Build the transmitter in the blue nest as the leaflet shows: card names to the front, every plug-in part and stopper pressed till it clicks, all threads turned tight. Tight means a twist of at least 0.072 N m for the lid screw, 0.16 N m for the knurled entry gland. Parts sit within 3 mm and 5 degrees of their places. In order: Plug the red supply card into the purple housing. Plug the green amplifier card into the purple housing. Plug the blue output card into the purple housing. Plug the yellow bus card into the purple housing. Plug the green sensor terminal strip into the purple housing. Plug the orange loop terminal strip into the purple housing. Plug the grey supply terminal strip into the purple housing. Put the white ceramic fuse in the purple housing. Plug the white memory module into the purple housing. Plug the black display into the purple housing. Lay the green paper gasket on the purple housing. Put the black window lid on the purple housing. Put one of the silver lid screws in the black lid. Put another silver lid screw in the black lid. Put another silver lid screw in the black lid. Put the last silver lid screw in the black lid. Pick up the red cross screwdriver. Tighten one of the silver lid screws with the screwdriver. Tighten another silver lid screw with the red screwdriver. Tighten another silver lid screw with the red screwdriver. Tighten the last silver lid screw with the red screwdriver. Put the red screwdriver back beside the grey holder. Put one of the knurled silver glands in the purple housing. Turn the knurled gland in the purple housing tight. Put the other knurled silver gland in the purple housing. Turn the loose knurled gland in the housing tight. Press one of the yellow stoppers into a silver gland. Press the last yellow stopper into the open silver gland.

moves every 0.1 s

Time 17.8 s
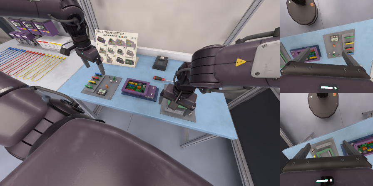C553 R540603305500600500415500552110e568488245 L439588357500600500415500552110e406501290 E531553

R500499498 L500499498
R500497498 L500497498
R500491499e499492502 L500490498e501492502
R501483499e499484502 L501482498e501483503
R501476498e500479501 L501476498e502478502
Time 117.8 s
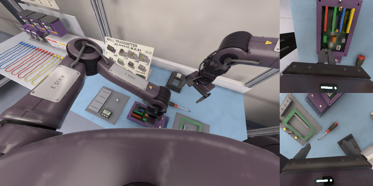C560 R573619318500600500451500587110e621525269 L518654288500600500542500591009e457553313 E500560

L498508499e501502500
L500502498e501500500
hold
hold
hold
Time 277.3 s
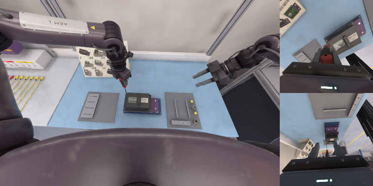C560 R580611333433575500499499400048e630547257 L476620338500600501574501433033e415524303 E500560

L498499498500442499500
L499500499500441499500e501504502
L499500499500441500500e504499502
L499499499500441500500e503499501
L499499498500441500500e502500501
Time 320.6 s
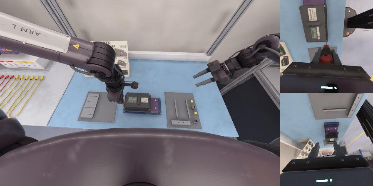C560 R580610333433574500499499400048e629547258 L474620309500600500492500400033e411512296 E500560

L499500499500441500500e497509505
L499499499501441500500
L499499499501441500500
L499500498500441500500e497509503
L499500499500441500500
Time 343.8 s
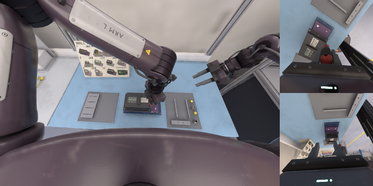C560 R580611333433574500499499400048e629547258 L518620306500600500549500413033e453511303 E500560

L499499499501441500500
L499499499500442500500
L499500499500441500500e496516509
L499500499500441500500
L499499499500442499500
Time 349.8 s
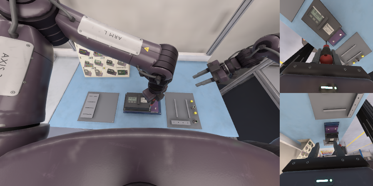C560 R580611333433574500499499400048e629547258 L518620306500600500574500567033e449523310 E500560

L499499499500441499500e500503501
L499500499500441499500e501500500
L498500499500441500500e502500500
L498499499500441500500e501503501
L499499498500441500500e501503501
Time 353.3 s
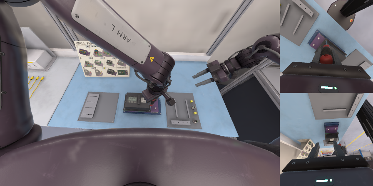C560 R580611333433575500499499400048e629547258 L518622307500600500414500449033e462500293 E500560

L498500499
L498497498500496499500
L499493498500489500500
L499494498500470500500
L499497499500451500500
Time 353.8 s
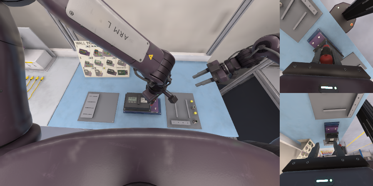C560 R580611333433574500499499400048e629547258 L518620306500600500427500431033e459501294 E500560

L499499499500443500500
L499499499500442500500
L499500499501441499500
L499499499501441500500
L499499498500441500500
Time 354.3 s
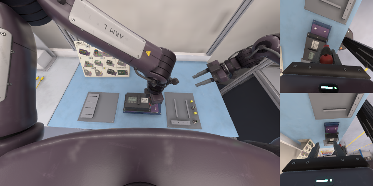C560 R580611333433575500499499400048e629547258 L518620306500600500529500404033e454510302 E500560

L500499498500441499500e495516510
L499500498500442500500
L499500499500442500500
L499499499500441500500
L499499499500441500500e497515507
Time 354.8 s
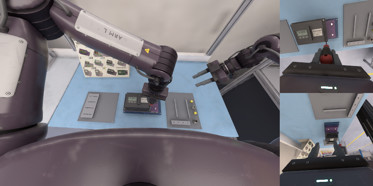C560 R580611333433574500499499400048e629547258 L518620306500600500599500484033e450519308 E500560

L499499499500441500500
L499499499500441500500
L499500499500441500500e499509504
L498500499500441500500e501500500
L499499499501441500500e502500500
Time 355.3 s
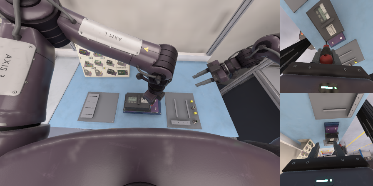C560 R580611333433574500499499400048e629547258 L518620307500600500557500582033e448524310 E500560

L499499498500442500500e502500500
L499499498500442499500e501500500
L499499499500441500500e501500500
L498499499500441500500
L498500499500446500500e499511504
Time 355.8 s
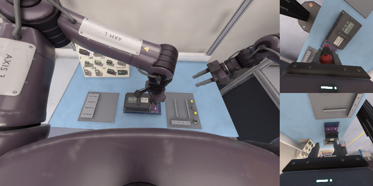C560 R580611333433574500499499400048e629547258 L518620307500600500452499587033e448525311 E500560

L499504499500469499500
L499506499500498499500
L499504498500527500500
L499502498500548500500e506487495
L499501498500558500500
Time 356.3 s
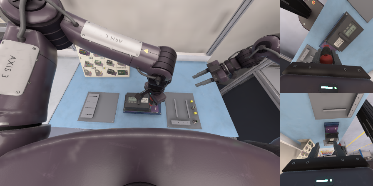C560 R580611333433575500499499400048e629547258 L518622307500600500462500592033e449525310 E500560

L499501499500560500500
L499501498501559500500
L499501498501559500500
L499501499500560500500
L499501499500559500500
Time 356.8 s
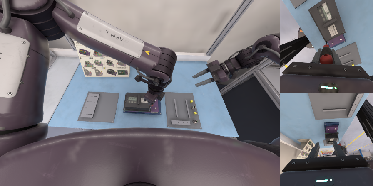C560 R580611333433574500499499400048e629547258 L518622307500600500567500574033e451517307 E500560

L499501498501559500500
L499501498501560500500e510484490
L499501499500560500500
L499501499500559500500
L499501499501559500500e511485488
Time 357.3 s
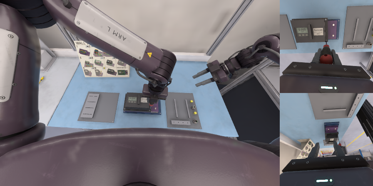C560 R580611333433574500499499400048e629547258 L518622307500600500596500472033e455509302 E500560

L498501498501559499500
L498501499500559499500
L499501499500559500500e514486485
L499501499500560500500
L499501498501560500500e510493492
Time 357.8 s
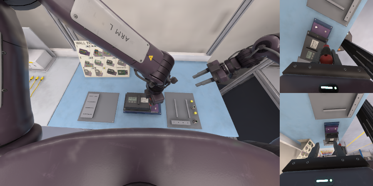C560 R580611333433575500499499400048e629547258 L518622307500600500516500401033e461501294 E500560

L499501498501559500500e507497495
L499501499500559500500e504500498
L499501499500559500500e500504503
L499501499500555500500e500504504
L499501499500534500500
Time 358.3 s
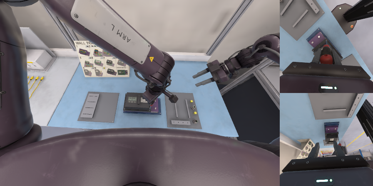C560 R580611334433575500499499400048e629547258 L518622307500600500420500440033e462500293 E500560

L499501498500512500500
hold
hold
L498497499500497499500
L498493499500490499500
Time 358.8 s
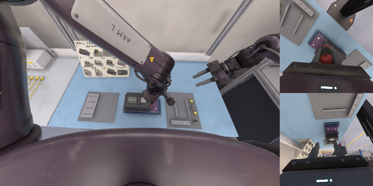C560 R580611333433574500499499400048e629547258 L518621307500600501415500448033e461500293 E500560

L499494499500470500500
L499498498500451500500
L499499498500443499500
L499499499500441499500
L499499499500441500500e494515513
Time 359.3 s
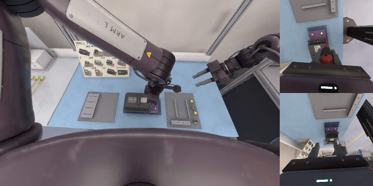C560 R580611333433574500499499400048e629547258 L518620307500600500473500404033e455505299 E500560

L499499499500441500500
L500499498500442500500
L499499498500442500500e495516510
L498500499500441500500
L499500499500441500500
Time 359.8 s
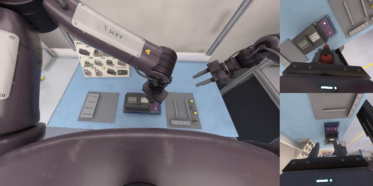C560 R580611333433574500499499400048e629547258 L518620306500600500582500443033e451514305 E500560

L499499499500441500500e497515508
L499499499500441500500
L499499499501441500500
L499499499500441500500
L499500499500442500500e498515506
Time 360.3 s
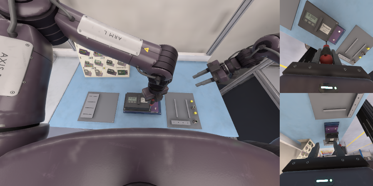C560 R580611333433574500499499400048e629547258 L518620306500600501592500539033e449523310 E500560

L499500498500442500500e501502501
L499499498500441500500e502500500
L499499498500441500500e501499500
L499499499500441500500e500502501
L498499499500441500500e501499500
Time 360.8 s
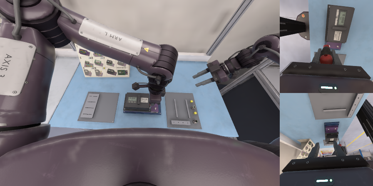C560 R580611333433574500499499400048e629547258 L518620306500600500505500600033e449524310 E500560

L498500499500441499500e499503501
L499500499500446499500
L499503499500469500500
L499506499500498500500
L499505498500527500500e505492497
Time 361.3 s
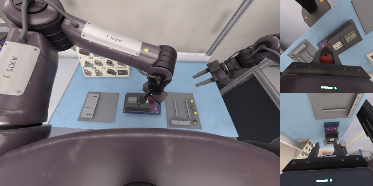C560 R580611333433575500499499400048e629547258 L518622307500600500432500574033e448527311 E500560

L499502498500549500500
L499501498500558500500
L499501499500559500500
L499501499500559500500
L499501498501559500500
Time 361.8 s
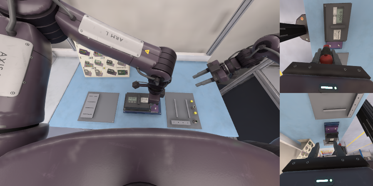C560 R580611333433574500499499400048e629547258 L518622307500600500517500599033e450520308 E500560

L499501498501559500500
L499501499500559500500
L499501499500559500500e509484491
L498501498501559500500
L499501498501559500500
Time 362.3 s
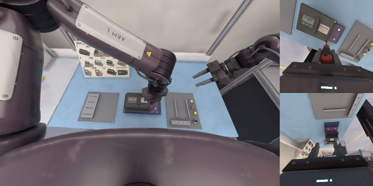C560 R580611333433574500499499400048e629547258 L518622307500600500599500516033e454512304 E500560

L499501499500559500500e511485488
L499501499500559500500
L499501498501559500500
L498501498501560500500e512486486
L498501499500559500500
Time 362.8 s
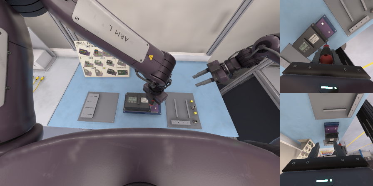C560 R580611333433575500499499400048e629547258 L518622306500600500557501418033e459503297 E500560

L499501499500559500500
L499501499500559500500e509495493
L499501499500559500500e504500499
L499501499500559500500e503500500
L499501499500559500500e501502502
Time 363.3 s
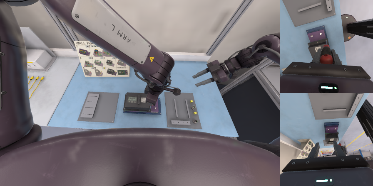C560 R580611334433574500499499400048e629547258 L518622307500600500451500413033e462500293 E500560

L499501498500555500500e499504504
L499501498500535500500
L498501499500513499500
hold
L499501498
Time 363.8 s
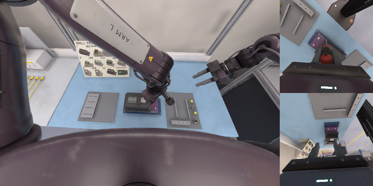C560 R580611333433575500499499400048e629547258 L518622307500600500414500449033e461500293 E500560

hold
hold
hold
hold
L499501499500520500500e500505505
L499501499500540500500
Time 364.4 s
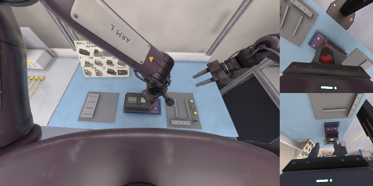C560 R580611334433574500499499400048e629547258 L518622307500600500409500459033e461501294 E500560

L499501499500547500500
L499501498500545500500
L499501498501530500500
hold
L499501498500504500500
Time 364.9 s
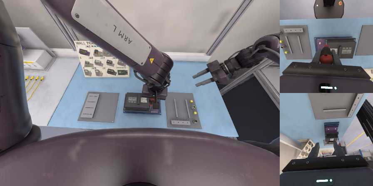C560 R580611334433574500499499400048e629547258 L518622307500600501401500517033e464498290 E500560

hold
hold
L499501498500493500500
L499500498500485500500
L499497499500484500500
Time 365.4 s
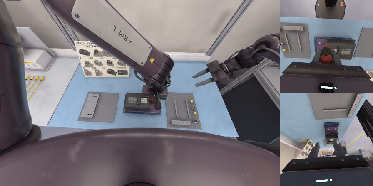C560 R580611333433574500499499400048e629547258 L518622307500600501400500507033e463498291 E500560

L499494499500487500500
L499492499500483499500
L499492498500475499500
L500492499500467500500
L502492501500460500500
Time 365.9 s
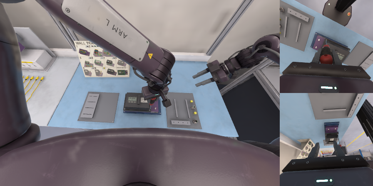C560 R580611333433575500499499400048e629547258 L518619307500600500406500465033e459499293 E500560

L504493503500454500500
L504493505500449500500
L502495507500447500500
L501497509500446499500
L500498510501446499500
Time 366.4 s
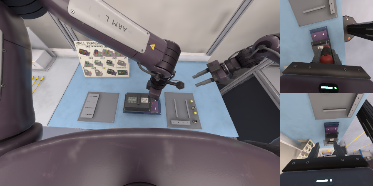C560 R580611333433574500499499400048e629547258 L520616310500600500465500406033e455506300 E500560

L500499510500445500500e498515510
L500499510500446500500
L500499510500446500500
L500499510501445500500
L499499510500445500500
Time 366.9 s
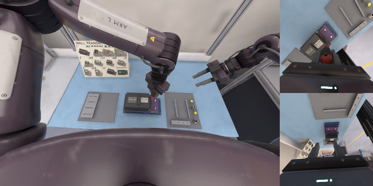C560 R580611333433574500499499400048e629547258 L521616317500600500571500429033e452514305 E500560

L499499510500446499500
L499499510500446500500e500514507
L499499510500445500500e503514506
L500500510501445500500e503512505
L500500510500446500500e505505501
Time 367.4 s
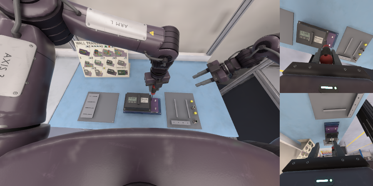C560 R580611333433575500499499400048e629547258 L521616323500600500597500526033e451523309 E500560

L500499510500446500500e506499499
L499499510500445500500e505501500
L499499510500446500500e504502500
L499499510500446500500e505505501
L499498510501446500500e505502500
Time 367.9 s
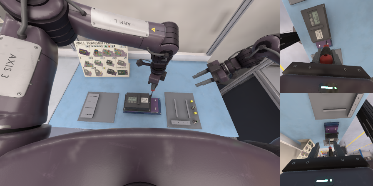C560 R580611333433575500499499400048e629547258 L521616329500600500528500596033e453523309 E500560

L499499510501447499500e505502500
L498499509500449499500e505501500
L497500507500454500500e504504501
L496500506500461500500e504502500
L496500504500469500500e502499499
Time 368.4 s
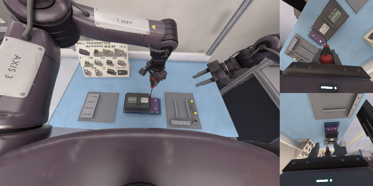C560 R580611333433575500499499400048e629547258 L521616334500600500447500585033e453524309 E500560

L496499503500476499500e501502501
L496501501500484499500e500504502
L497503499500491500500
L498502499
hold
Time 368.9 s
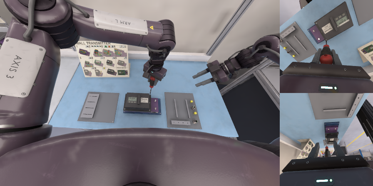C560 R580611333433575500499499400048e629547257 L520617336500600500422500562033e453525310 E500560

hold
hold
hold
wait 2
L498504497
L498508496
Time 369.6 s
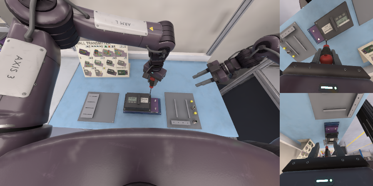C560 R580611333433574500499499400048e629547258 L519618336500600500422500563033e453525310 E500560

L498510497
L498509499500504499500
L499506499501524499500
L499503498500546500500e509490495
L499503499500557501500
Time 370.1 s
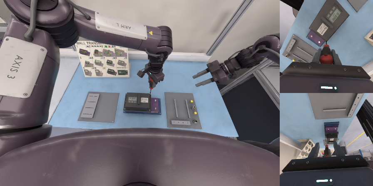C560 R580611333433575500499499400048e629547258 L520621336501600500458500591033e454524310 E500560

L499503498500560501500
L499503498501560501500e511485492
L499503498501559500500
L498503498500560500500e513486490
L498503498501560500500
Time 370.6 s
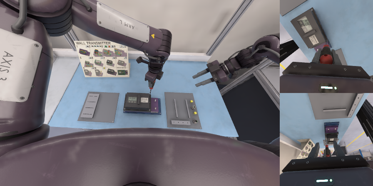C560 R580611333433575500499499400048e629547258 L520621336501600500564499577033e458515305 E500560

L498503498501559500500e510493494
L499503499501559501500e507500499
L499502499501560501500e504503501
L498502499500559500500e502503501
L498502499500559500500e501503501
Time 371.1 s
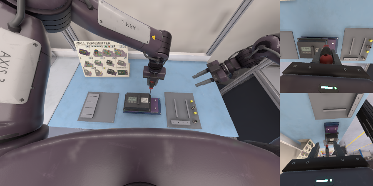C560 R580611333433574500499499400048e629547258 L519621335500600500597500477033e460512303 E500560

L498503498501559500500e503501500
L498503498501559500500e503500499
L498503499500559500500e502502501
L498503500500559500500e502504502
L498503499500559500500e502504502
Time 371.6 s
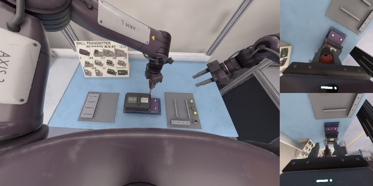C560 R580611334433574500499499400048e629547258 L519621336500600500533500405033e460512303 E500560

L498503499500560500500e500505503
L498503499500559500500e501506503
L498503499500559500500e503503500
L499502499501555500500e504502500
L499502498501535500500
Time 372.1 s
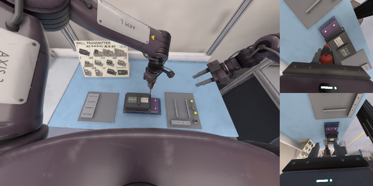C560 R580611333433575500499499400048e629547258 L519621336500600501427501432033e460512303 E500560

hold
L498502499500502500500
hold
hold
L498497499500497500500
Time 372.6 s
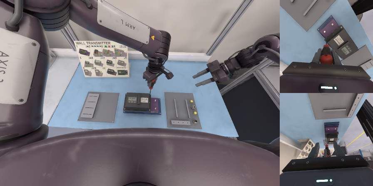C560 R580611333433574500499499400048e629547258 L519621336500600500423501436033e460512302 E500560

L499493498500490500500
L499493498500470500500
L499496498500451500500
L498499499500443499500
L498500499500441499500
